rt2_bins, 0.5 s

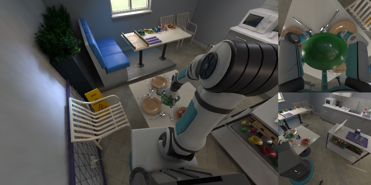R 409 -108 268, 0 1 -100, 100 5 0, 114, tips 0 -69 147, 62 -21 147, 38 52 147, -38 51 146, -60 -20 147. Base. Head -5 54. Camera 14 179 947, 58 -5 -81, -9 -100 0

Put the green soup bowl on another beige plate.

0 145 146 102 128 128 128 95 128 128 128 128 128 128 128 128 128 128 128 128 128 128 128 128 128 128 128 128
